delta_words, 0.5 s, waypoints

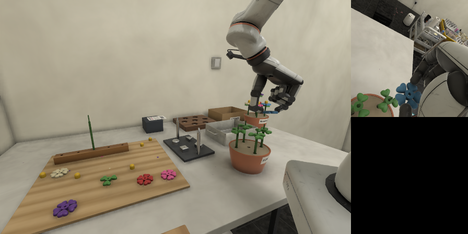R 329 148 551, 0 100 0, 99 0 12, 27, tips 24 33 155, 24 98 157, 9 64 89, -14 60 80, -31 60 72. Base. Camera 365, 0 27 96, 100 1 0

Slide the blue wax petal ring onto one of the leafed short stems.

R down 13 away 8 tipaway 6 ccw 2 tipright 1 close 15t500507498i501493497m500500500r500500500l501500500 B500500500
